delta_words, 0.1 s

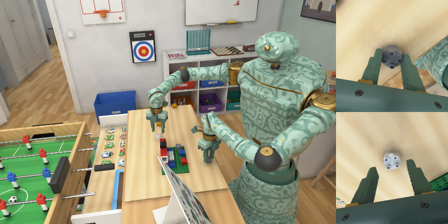R -87 717 1066, 0 100 0, 94 0 -34, 47. L 165 750 858, 0 100 0, 77 0 63, 31. Base. Camera 780, -2 49 87, 100 4 0

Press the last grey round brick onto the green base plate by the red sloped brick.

R right 0 L left 4 up 8 near 2 tipaway 0 close 10 B500500500
